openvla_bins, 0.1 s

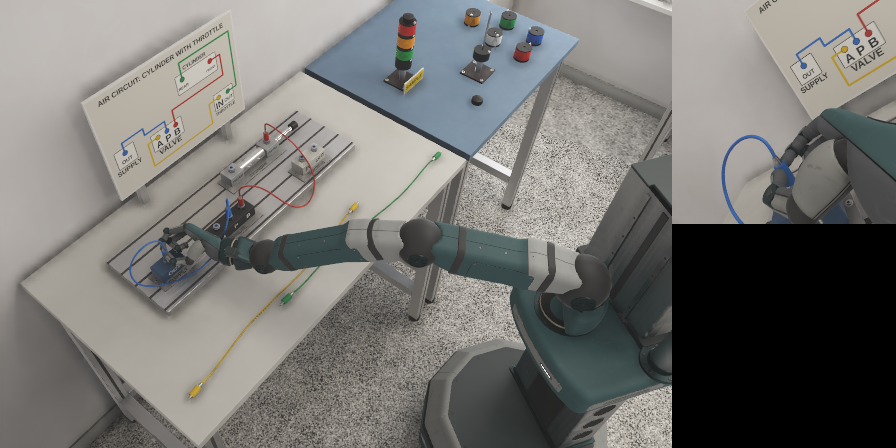R -393 67 1412, -89 44 -15, -46 -80 38, 2, tips 20 34 106, 19 57 108, 7 45 63. Base. Camera 2095, 0 -61 -79

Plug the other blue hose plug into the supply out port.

128 130 129 124 129 127 1 129 132 125 129 125 125 128 128 128 128 128 128
